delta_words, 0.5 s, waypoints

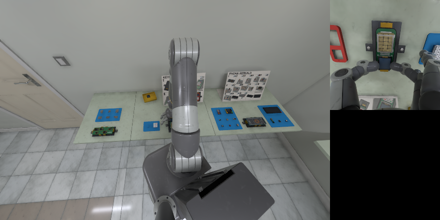R 64 869 500, 2 100 0, -100 2 -6, 26, tips 0 -26 158, 30 96 176, 0 23 161, -30 95 176. Base. Head -28 55. Camera 916, 0 82 57, 100 0 0

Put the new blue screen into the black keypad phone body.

R down 4 near 1 close 15t500505498i500498500m500492496r500500499 B500500500
